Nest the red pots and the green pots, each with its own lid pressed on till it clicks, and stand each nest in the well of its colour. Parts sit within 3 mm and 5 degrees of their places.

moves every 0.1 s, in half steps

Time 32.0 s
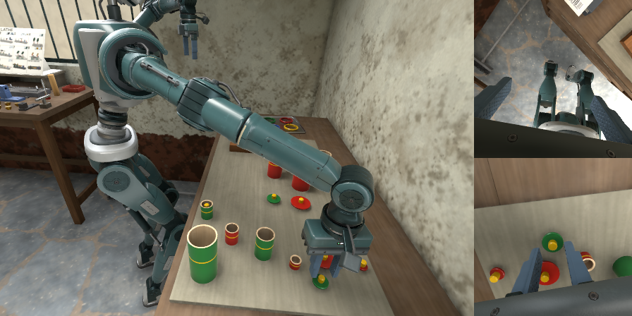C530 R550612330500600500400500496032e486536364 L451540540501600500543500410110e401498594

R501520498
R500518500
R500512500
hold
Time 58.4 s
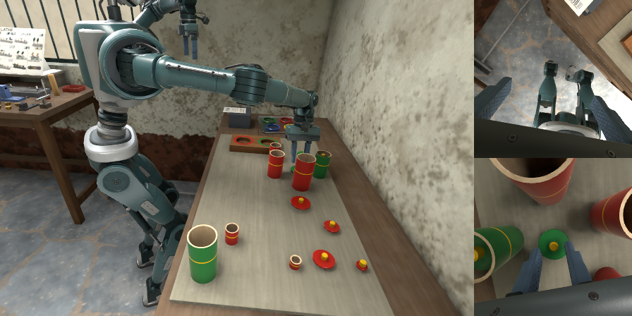C530 R561610438500597477400500497032e509536400 L451540540501600500543500410110e401498594

R500516496501500498500
R499522497
R499524497
R500518500
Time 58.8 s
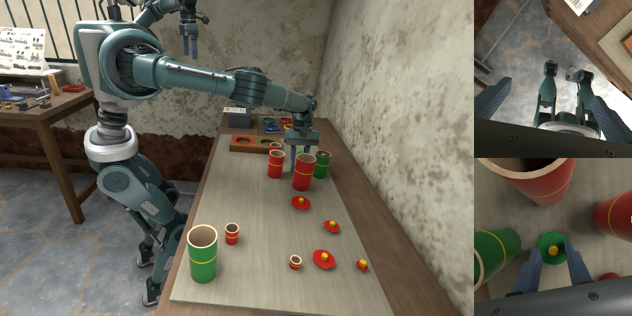C530 R560614438501597478400500497032e509537400 L451540540501600500543500410110e401498594

R500514500
hold
hold
hold
R500500500500500500468
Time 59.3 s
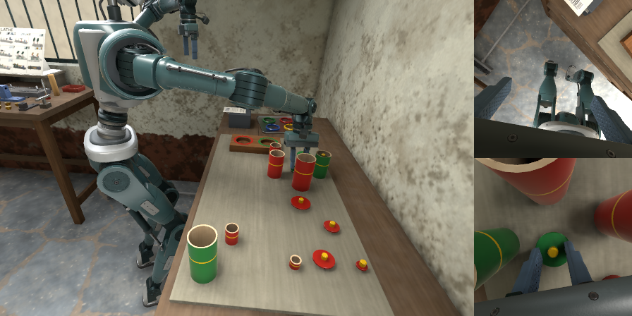C530 R560616438501597478400500497032e509538401 L451540540501600500543500410110e401498594

hold
hold
hold
hold
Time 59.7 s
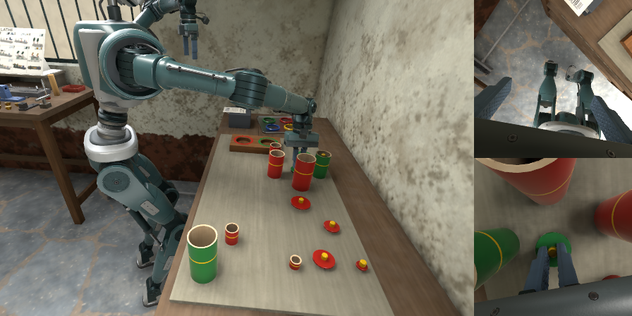C530 R560616438501597478400500497012e509538401 L451540540501600500543500410110e401498594

hold
R500494500
R500484500
R500466500
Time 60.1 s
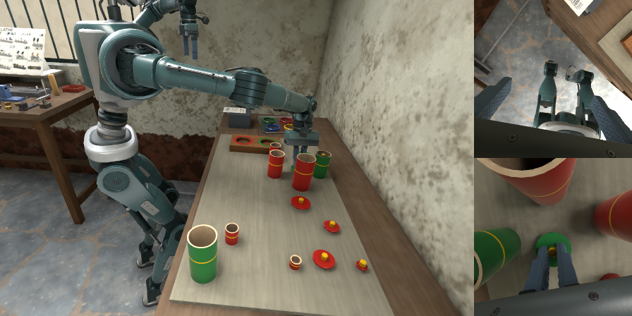C530 R560613438501597478400500497012e509537400 L451540540501600500543500410110e401498594

R502446501
R504426500
R505414498
R508414497
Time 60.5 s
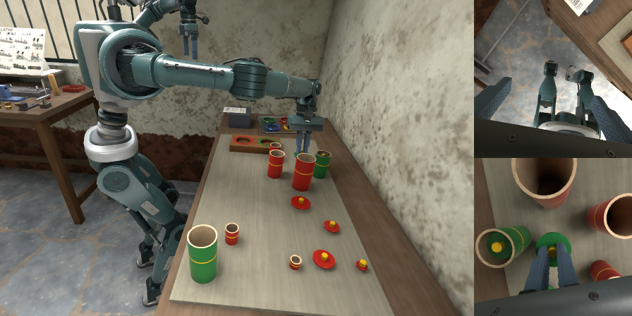C530 R561598437501598478400501497012e509532398 L451540540501600500543500410110e401498594

R511424496
R523446494
R541470489
R556488485
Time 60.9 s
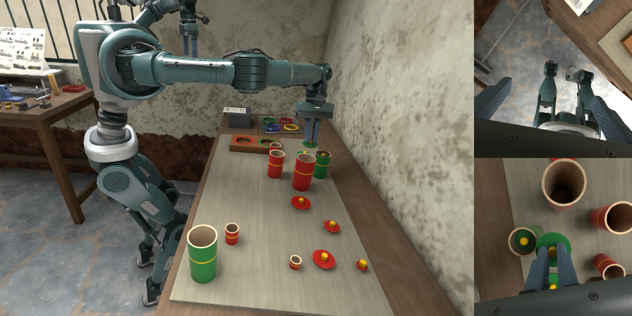C530 R568588436501598478400500497012e509528400 L451540540501600500543500410110e401498594

R564498483
R557502484
R541504489
R523504494
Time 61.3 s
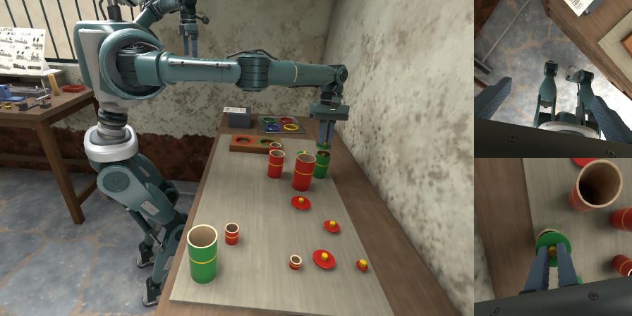C530 R578588433501598478400500497012e512529410 L451540540501600500543500410110e401498594

R511502496
hold
R500500500
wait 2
R501504498
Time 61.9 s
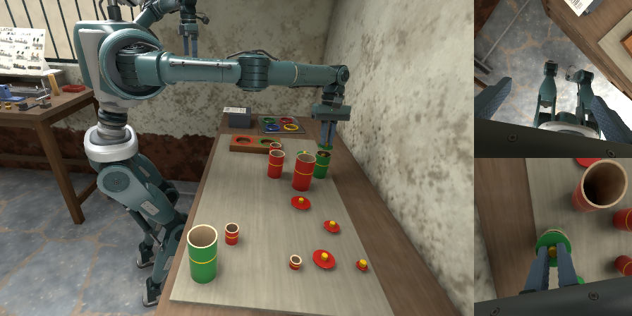C530 R579588433501597478400501497012e512529411 L451540540501600500543500410110e401498594

R499510497
R499516497
R501518498
R500516500
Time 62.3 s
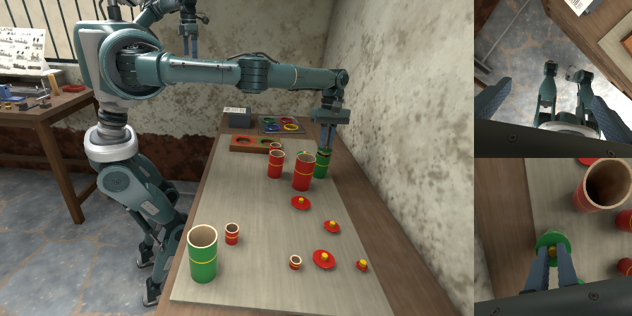C530 R579591432501597478400501497012e512531411 L451540540501600500543500410110e401498594

R500512500
R500508500
R500508500
R500510500
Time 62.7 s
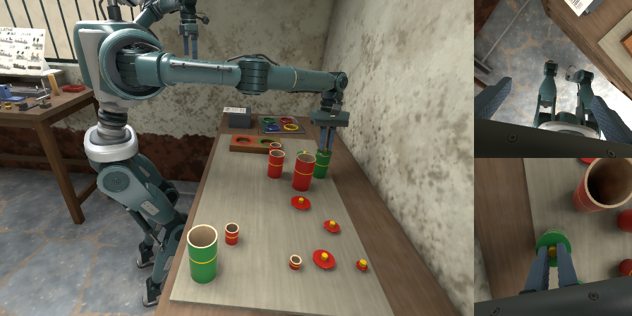C530 R579593432501597478400501497012e512532411 L451540540501600500543500410110e401498594

R500510500
R500510500
R500512500
R501516498
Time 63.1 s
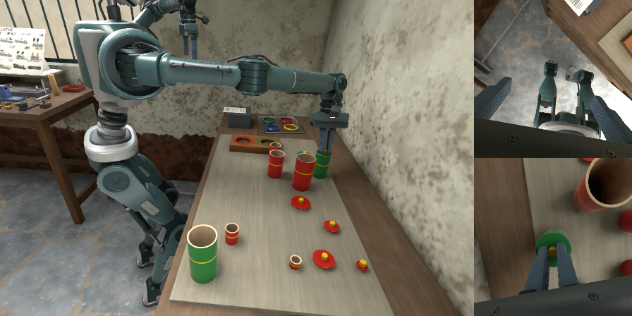C530 R579594432502597478400501497012e512532411 L451540540501600500543499410110e401498594

R501518498
hold
hold
R499514497
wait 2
R499502497
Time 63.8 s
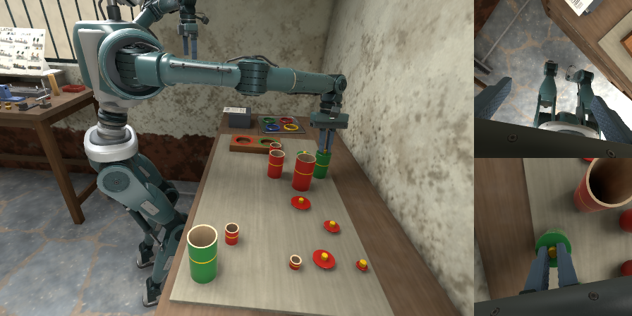C530 R579595433502597478400501497012e512533412 L451540540501600500543499410110e401498594

R499486497
R498460495499500502500
R496432494
R493410488
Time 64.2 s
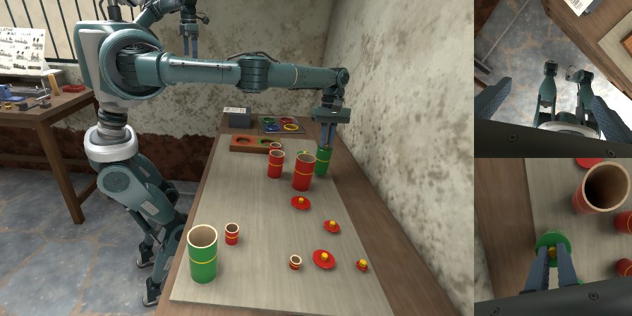C530 R578588432501597477400500497012e512529410 L451540540501600500543500410110e401498594

R490400479
R487398476
R486404475
R481424471
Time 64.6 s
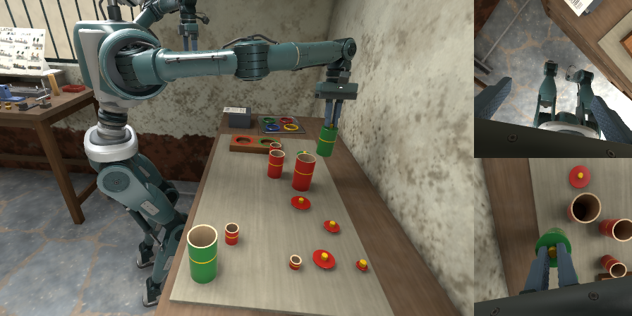C530 R576570428501597477400500497012e510520404 L451540540501600500543500410110e401498594

R477448460e483472458
R466472438e475482434
R455486424
R445494413
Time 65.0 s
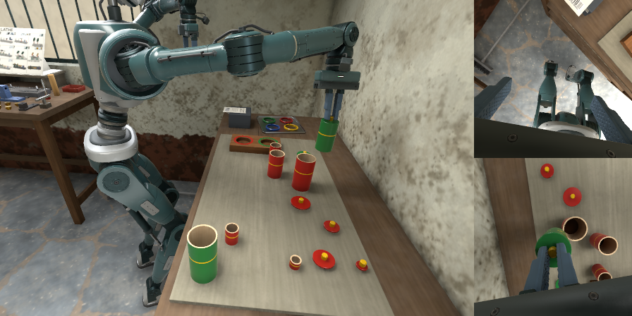C530 R569560415501597477400500497012e504516391 L451540540500600500543499410110e401498594

R440496410
R435496410
R434496412
R432496413
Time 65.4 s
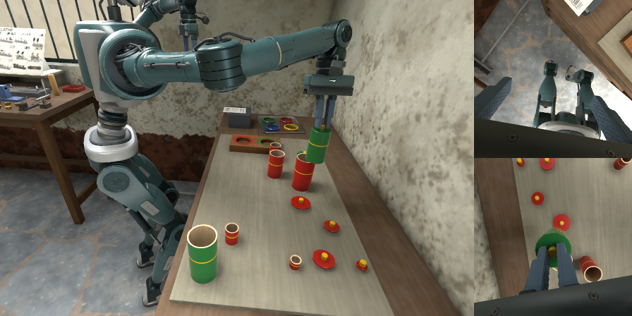C530 R557559396501597477400501497012e492520372 L451540540501600500543499410110e401498594

R431498415
R427498417
R429498423501502503500
R444500441
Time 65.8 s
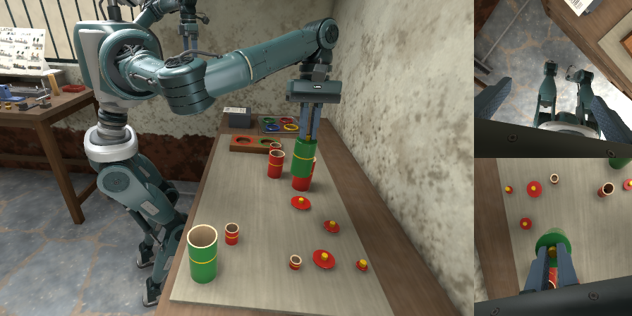C530 R542559379501597478400500497012e478527358 L451540540501600500543499410110e401498594

R465500463
R474500476
R475500479
R476500477
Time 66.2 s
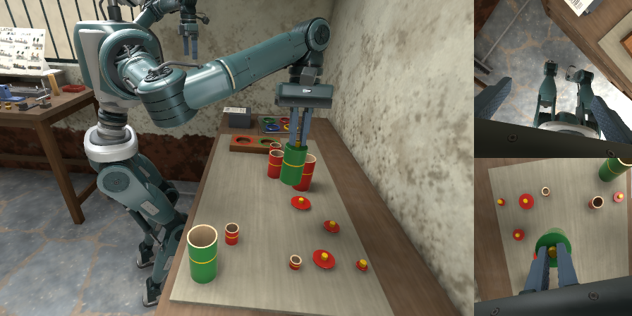C530 R535559372500597478400500497012e471531354 L451540540501600500543499410110e401498594

R475500474e470502485 Le499500502
R456500458e450502475
R432500440e419500469 Le499500502
R417500428e401494469 Le501500498
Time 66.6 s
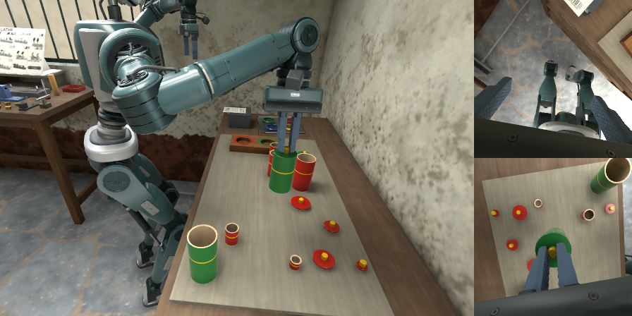C530 R526560363500597478400500498012e461532349 L451540540500600500543500410110e401498594

R414500431e395482477
R413500433e390468484
R412500434e381452493
R410502438e382444504
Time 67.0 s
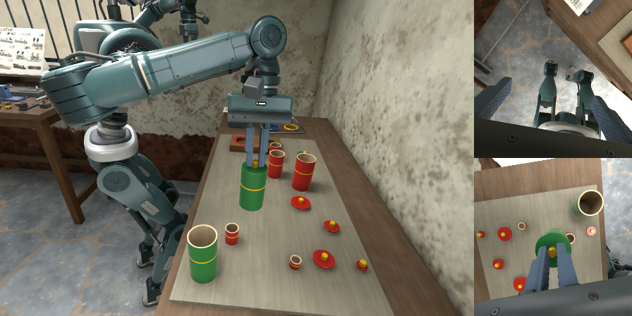C530 R509560349500597478400500497012e438525345 L451540540501600500543500410110e401498594

R409502440e390444515
R418502449e407472517
R428506456500500500500e425492517
R449508468
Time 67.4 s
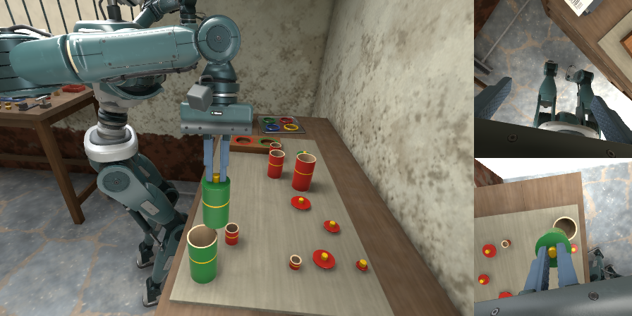C530 R492561338501597478400500497012e418518348 L451540540501600500543500410110e401498594

R463508480
R482504491
hold
R500500500
hold
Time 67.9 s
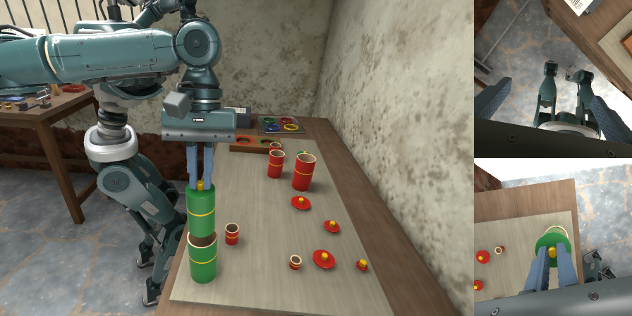C530 R487562335500597478400500498012e413519349 L451540540501600500543500410110e401498594

hold
R499504502498500499500
R499512502
R499518502499500497500
R497520501
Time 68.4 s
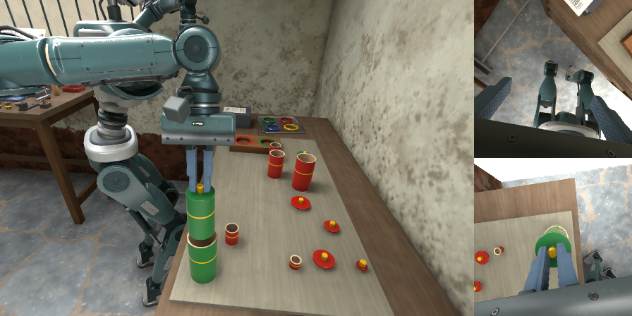C530 R487564335501597477400501497012e412519349 L451540540501600500543500410110e401498594

R497518501
R500516500
R500512500
R500508500
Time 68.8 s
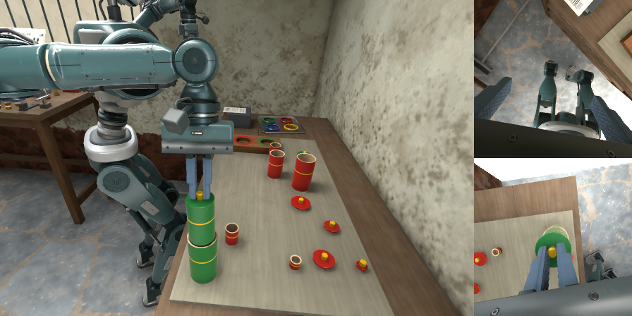C530 R487568335502597477400501497012e411520350 L451540540501600500543500410110e401498594

R500508500
R500512500
R500518500
R500522500e501512498
